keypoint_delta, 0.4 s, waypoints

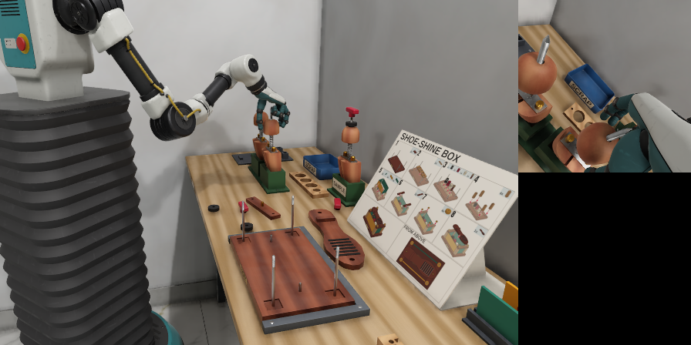R 40 313 1399, 0 100 0, 87 0 50, 68, tips 15 5 124, 24 89 126, 6 88 126, -10 40 58, -21 39 53. Base. Camera 536, 0 33 94, 100 1 0

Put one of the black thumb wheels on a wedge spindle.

R500491500496499498504499503t500500500m500501500r500500505l500500504 B500500500
